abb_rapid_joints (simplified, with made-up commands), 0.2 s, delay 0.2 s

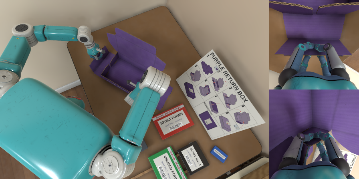R joints 104 16 -145 112 -162 72 30, 500 -157 48, 85 -1 -53, 37 -71 60, 0, tips 0 -6 122, 7 0 122, 0 7 123, -7 0 123. L joints 60 52 -65 98 -100 75 -78, 464 203 56, 0 -19 -98, -69 -71 13, 0, tips 0 6 121, 7 0 122, 0 -8 122, -8 0 121. Torso joints 413. Base. Camera 122 -297 1018, 28 18 -94, 53 -85 -1
T_ROB_R: MoveAbsJ [104.2,15.8,-144.9,112.1,-162.5,72.2,29.7], v10, fine, tool0;
T_ROB_R: g_MoveTo 0.1;
T_ROB_R: Set_thumb [0.0,-6.3,121.8];
T_ROB_R: Set_index [7.3,0.0,122.2];
T_ROB_R: Set_middle [0.0,7.2,122.9];
T_ROB_R: Set_ring [-7.0,0.0,123.0];
T_ROB_L: MoveAbsJ [60.0,51.5,-65.5,97.5,-99.7,74.7,-78.2], v10, fine, tool0;
T_ROB_L: g_MoveTo 0.0;
T_ROB_L: Set_thumb [0.0,5.7,120.8];
T_ROB_L: Set_index [7.2,0.0,122.5];
T_ROB_L: Set_middle [0.0,-7.6,121.8];
T_ROB_L: Set_ring [-8.1,0.0,121.5];
Set_torso [412.8];
Set_base [0.0,0.0,0.0];

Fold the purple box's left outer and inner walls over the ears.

T_ROB_R: MoveAbsJ [102.0,14.7,-145.7,110.3,-164.1,74.0,30.5], v50, fine, tool0;
T_ROB_R: g_MoveTo 0.0;
T_ROB_R: Set_thumb [0.0,23.0,94.7];
T_ROB_R: Set_index [-31.7,0.0,78.3];
T_ROB_R: Set_middle [0.0,-34.0,76.3];
T_ROB_R: Set_ring [33.9,0.0,76.0];
T_ROB_L: MoveAbsJ [68.2,45.5,-69.1,96.9,-102.0,85.2,-69.6], v200, fine, tool0;
T_ROB_L: g_MoveTo 0.4;
T_ROB_L: Set_thumb [0.0,-21.4,97.8];
T_ROB_L: Set_index [-31.8,0.0,74.5];
T_ROB_L: Set_middle [1.0,30.2,80.9];
T_ROB_L: Set_ring [29.0,0.0,82.5];
